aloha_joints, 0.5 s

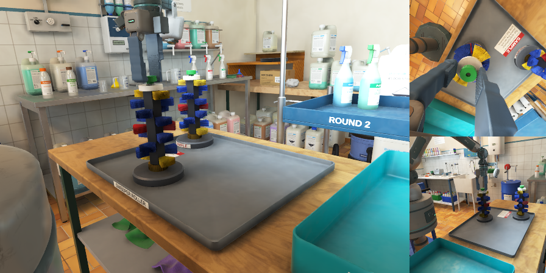R joints -10 33 97 0 50 105, 594 101 262, 1 0 -100, 100 -8 1, 42. Torso joints 275. Camera 15 -298 303, 87 41 -28, 41 -91 -4
[-0.176, 0.573, 1.692, 0.002, 0.865, 1.825, 0.46, 0.275]

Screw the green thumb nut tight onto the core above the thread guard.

[-0.211, 0.564, 1.709, -0.003, 0.857, 0.777, 0.47, 0.275]
